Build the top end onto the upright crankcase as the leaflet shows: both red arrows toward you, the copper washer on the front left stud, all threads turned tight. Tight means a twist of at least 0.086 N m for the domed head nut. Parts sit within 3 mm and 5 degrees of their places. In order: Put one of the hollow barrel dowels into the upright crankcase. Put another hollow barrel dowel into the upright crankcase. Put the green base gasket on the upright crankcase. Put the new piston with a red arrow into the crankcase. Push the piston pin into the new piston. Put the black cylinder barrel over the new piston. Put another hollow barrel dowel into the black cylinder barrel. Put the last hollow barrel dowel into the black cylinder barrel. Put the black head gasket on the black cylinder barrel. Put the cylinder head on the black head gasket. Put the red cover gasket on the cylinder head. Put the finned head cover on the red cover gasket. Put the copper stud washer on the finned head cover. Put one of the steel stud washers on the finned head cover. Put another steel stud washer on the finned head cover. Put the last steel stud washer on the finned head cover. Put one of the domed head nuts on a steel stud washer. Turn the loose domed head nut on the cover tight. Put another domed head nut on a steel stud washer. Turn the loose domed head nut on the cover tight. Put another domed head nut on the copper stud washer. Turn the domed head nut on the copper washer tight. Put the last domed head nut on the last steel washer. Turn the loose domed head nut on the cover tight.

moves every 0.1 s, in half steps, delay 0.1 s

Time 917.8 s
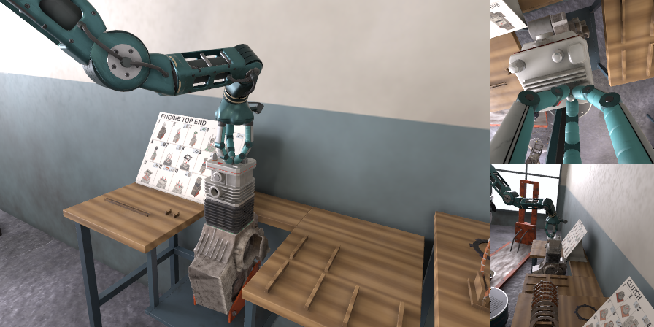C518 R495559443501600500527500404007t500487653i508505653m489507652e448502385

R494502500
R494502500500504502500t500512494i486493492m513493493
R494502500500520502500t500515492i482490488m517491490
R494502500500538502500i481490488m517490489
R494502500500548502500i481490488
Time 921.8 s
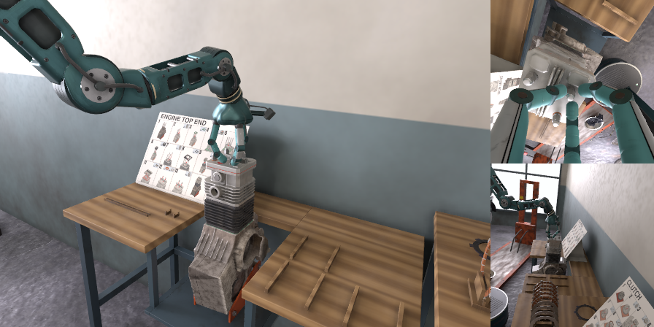C518 R494559442500600499443500418022t500482651i517510652m482510652e437511383

R504452506t500494502
R506444508t500497500
R498466500
R498480500t500501499
R500492500t500501500
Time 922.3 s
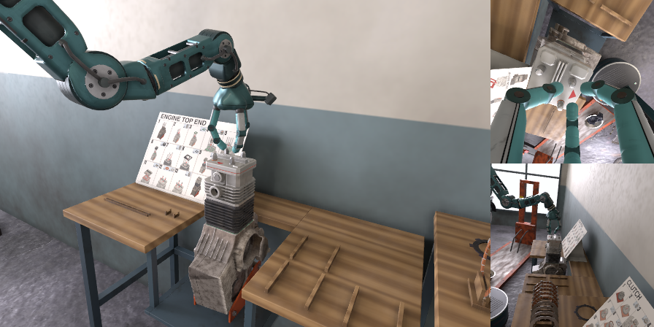C518 R494550443501600500443501418028t500477652i519511652m481511652e438510384

hold
hold
hold
R500500500500492500500t500502500i498499500m502499500
R500502500498482500500t500503499i495497498m504498499
R500506498498468500500t500514494i482490491m517490491
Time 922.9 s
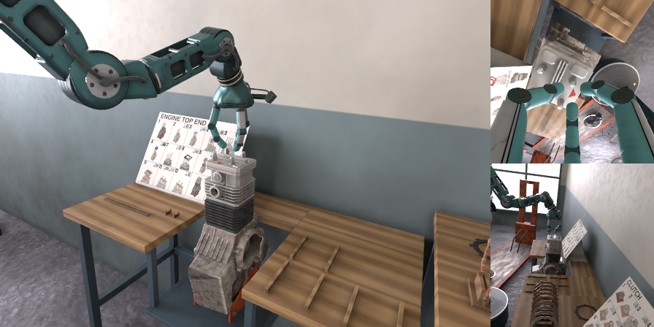C518 R494550443501600500446501416026t500479652i518511652m482511652e438509384

R500510498498456502500t500501500i499499500m501500500
R502512498500446502500t500508497i490494495m510494495
R502512500500442500500t500495503i507504504m493504504
R502512500500440500500t500503499i496498499m503498499
R500512500500440502500t500495503i508504504m493504504
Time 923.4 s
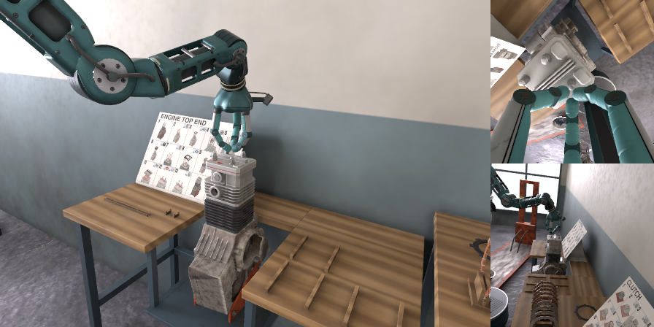C518 R494552443500600499487499401009t500485651i510506649m489506649e442507384

R502512500502446502500
R500516500502454500500
R500520500500470500500
R500524500500484500500
R500518500
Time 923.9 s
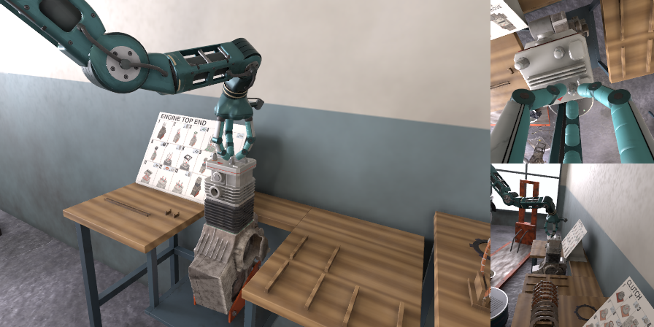C518 R494557443500600499526499403020t500482653i516509652m484509652e447502385

R500514500500498500500
hold
hold
hold
R500500500500502500500t500506500i496498500m504498500
R500500500500504500500
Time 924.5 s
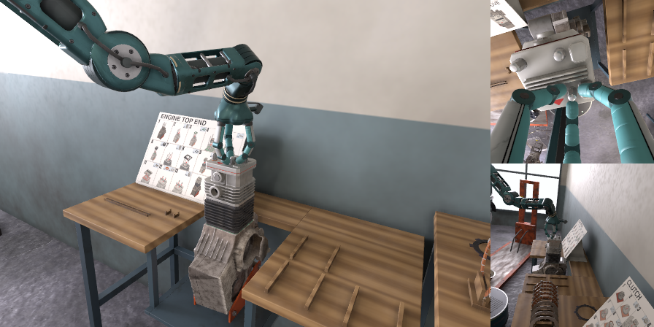C518 R495559443500600500527500404020t500482653i516509652m484509652e448502385

R500500500500508500500t500506500i496498500m504498500
R500500500500512500500t500501500i496498500m504498500
R500500498500516500500i496498500m504498500
R500500498500520500500t500502499i499500500m501500500
R500500500500520500500t500508496i494496496m506496496
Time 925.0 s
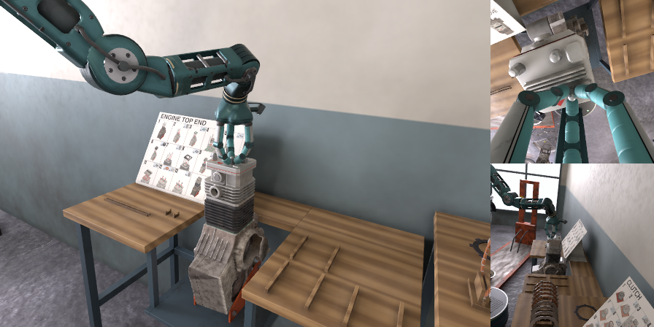C518 R495559443500600500518500402010t500486653i511507653m489506653e446503385

R500500500500520500500t500513494i488493492m512493492
R500500500500528500500t500515492i484490489m515491489
R500500500500538500500t500514493i485491490m515491491
R500498500500546498500m514491491
R500498498500548498500
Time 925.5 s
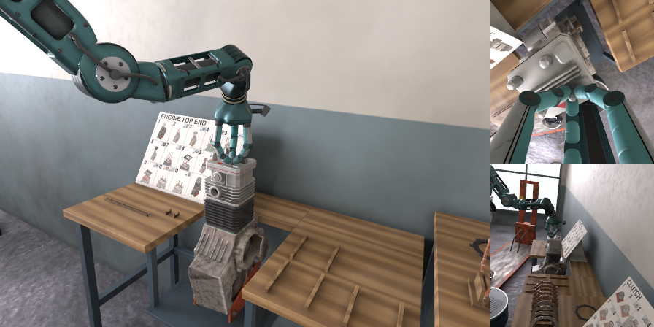C518 R495559443499600500491499400007t500488652i510506652m490506652e443506384

R500498498500548500500
R500498500500548500500
R500500500500548500500
R500498500500546500500
R500498498500530500500
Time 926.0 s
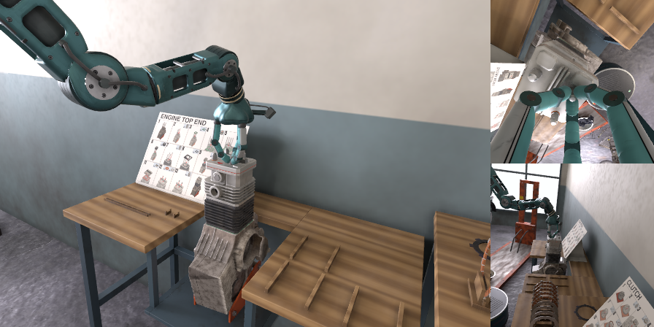C518 R495559443500600500450500413006t500489652i510506651m490506651e438510383

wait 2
Rt500509496i489494494m511494494
Rt500503498i496498498m504498498
R498498498t500500499i500500499m500500499
Rt500500499i500500499m500500499
Rt500499500i502501500m498501500
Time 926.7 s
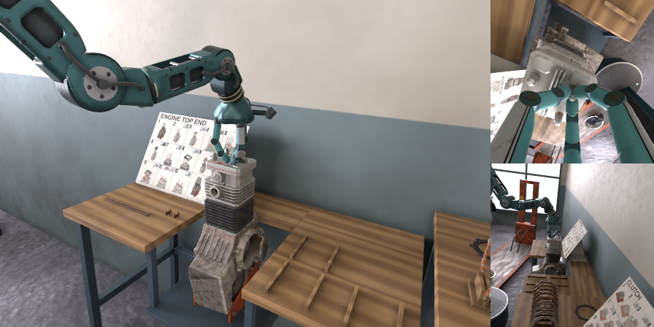C518 R495559443500600500443500418007t500488652i510506651m489506651e437510383

Rt500498500i502501500m498501500
Rt500493500i505503500m495503500
Rt500488500i508505501m492504501
Rt500491500
Rt500492501
Rt500493501m498501500
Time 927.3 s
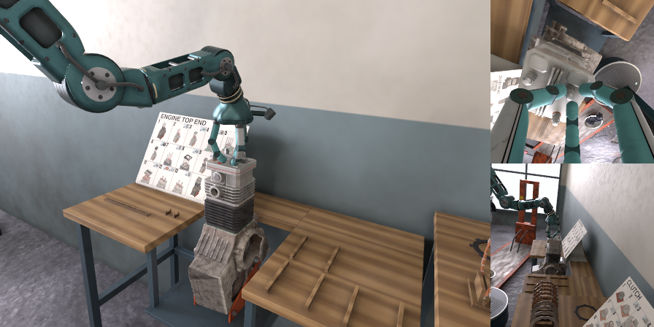C518 R494559442499600499443499418024t500481651i518510652m482510652e437511383

Rt500493501
R504494508t500492502
R504486508t500492502
R504476508t500491502
R504458508t500492502
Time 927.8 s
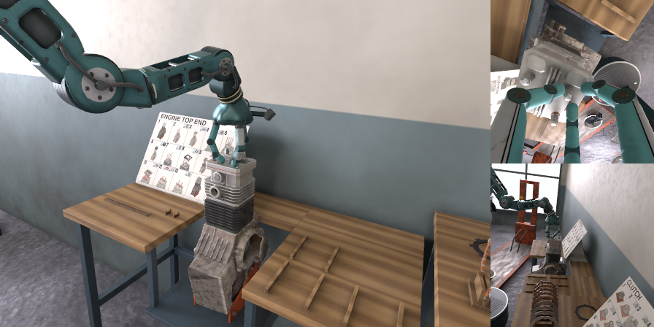C518 R494559442499600499443498418028t500479651i520511652m480511652e437511383

R502438504
R494426488t500496501
R477444463t500503499
R469448445t500505499
R462450433
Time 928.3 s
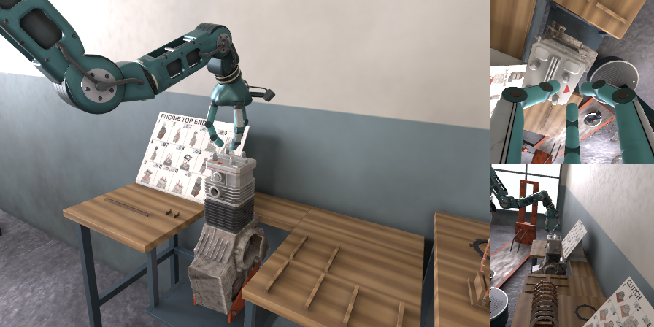C518 R492547439500600500443500418032t500472653i520511652m480511652e437511382

R460454431
R463458439
R473470455
R483480470
R492492484
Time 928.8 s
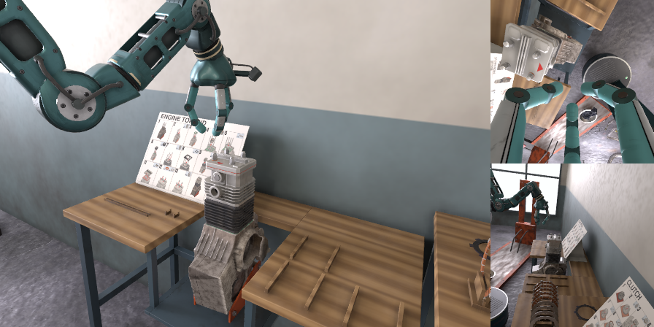C518 R483535423500600501443501418030t500476652i520511652m480511652e432517375

hold
R500500500
hold
hold
hold
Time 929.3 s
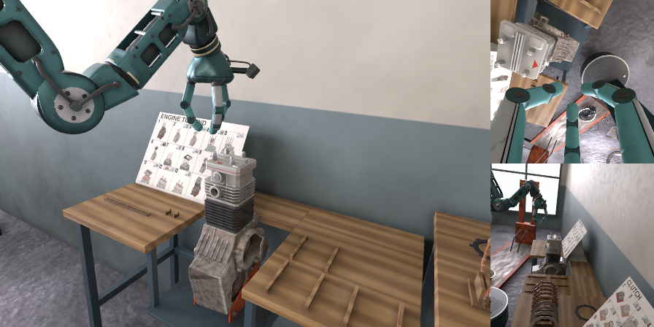C518 R482534421500600500443500418030t500476652i520511652m480511652e432517374

hold
hold
hold
hold
hold
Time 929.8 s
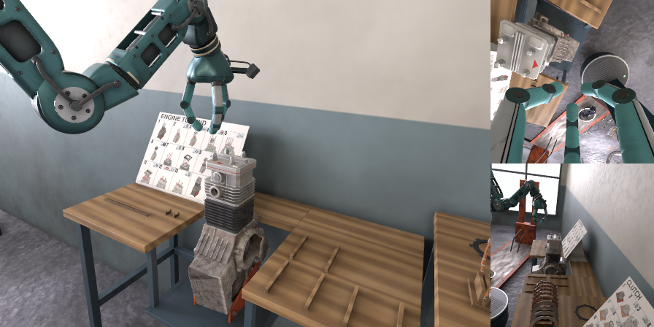C518 R482534421500600500443500418030t500476652i520511652m480511652e432517374

hold
hold
hold
hold
hold
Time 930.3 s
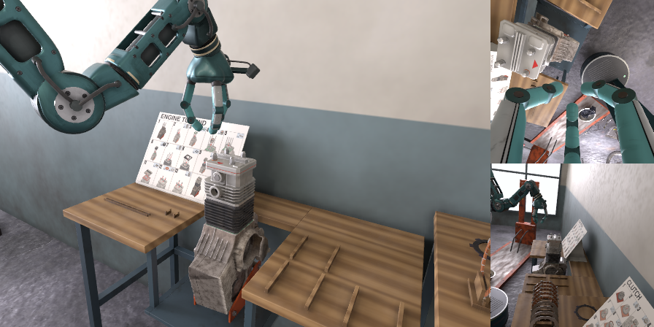C518 R482534421500600500443500418030t500476652i520511652m480511652e432517374

done
